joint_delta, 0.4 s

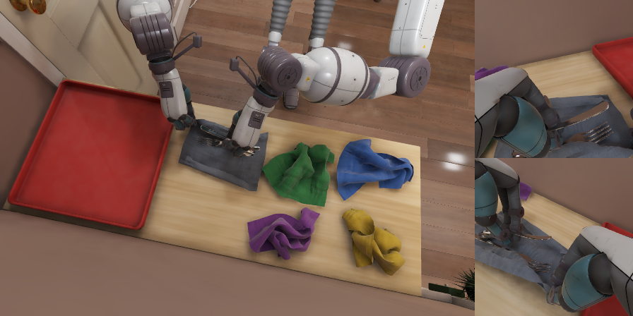R joints 40 54 -8 118 56 -70 28, 659 -339 44, -3 24 -97, 100 9 -1, 0, tips 19 51 153, 25 67 156, 6 58 153. L joints 78 10 -60 103 20 -84 78, 714 -216 51, 1 -38 -93, -100 -5 0, 0, tips 21 -49 152, 30 -64 155, 6 -64 154. Torso joints 400. Base. Camera 980 -177 765, -29 -1 -96, -14 99 3

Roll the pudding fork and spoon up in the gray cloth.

R488503507506498507500500t506528489i503478491m501494497 L509493491491499485489500t501498499i500503499m500500500
